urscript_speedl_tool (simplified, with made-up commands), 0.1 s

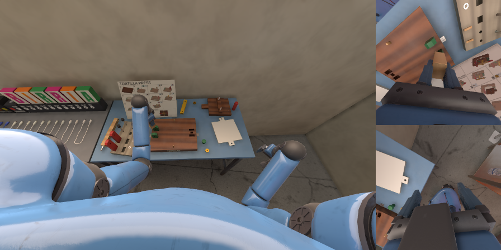R 432 670 218, 15 97 19, 66 5 -75, 94. L -244 684 457, -2 99 12, -75 -9 66, 29. Base. Camera 870, 0 84 54, 100 0 0

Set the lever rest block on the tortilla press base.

right: speedl(in_tool([0.000, 0.000, 0.000, 0.00, 0.00, 0.00]), a=5)
right: rq_move(0)
left: speedl(in_tool([-0.173, -0.164, 0.018, 0.03, -0.04, 0.66]), a=5)
left: rq_move(255)
set_base([0.000, 0.000, 0.00])
